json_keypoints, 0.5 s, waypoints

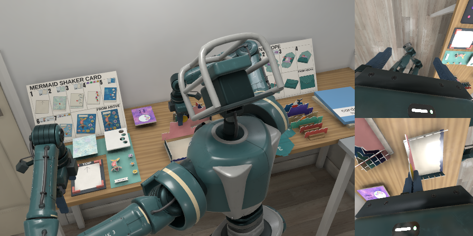R 451 -230 128, 0 0 -100, -87 49 0, 2. L 310 379 300, 1 0 -100, 75 -66 1, 110. Base. Camera -359 585 1005, 57 -56 -60, -72 -69 -4
{"right": {"points": [451.6, -230.1, 248.2, 460.8, -235.3, 128.2, 441.9, -224.6, 128.2]}, "left": {"points": [309.2, 379.1, 420.0, 358.8, 336.2, 300.3, 261.1, 421.9, 299.6]}, "base": [0.0, 0.0, 0.000]}

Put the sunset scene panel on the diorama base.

{"right": {"points": [451.5, -230.3, 236.4, 460.0, -235.1, 116.4, 442.6, -225.2, 116.5]}, "left": {"points": [309.2, 379.2, 420.0, 358.9, 336.3, 300.4, 261.2, 422.0, 299.7]}, "base": [-0.1, 0.1, 0.000]}
